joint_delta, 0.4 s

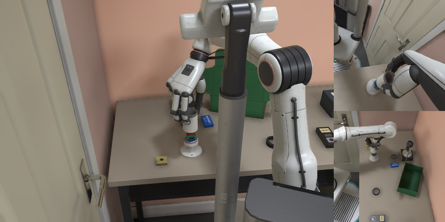R joints -41 13 89 -8 119 -160, 325 373 171, 0 -1 -100, -94 35 0, 45, tips 22 32 177, 34 97 178, 9 99 178, -15 61 80, -31 59 73. Torso joints 435. Base. Camera -612 58 854, 76 33 -56, 36 -93 -5

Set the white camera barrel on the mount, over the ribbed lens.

R500502513510481502485t502523495i498489497m500487496r500500500l501499500
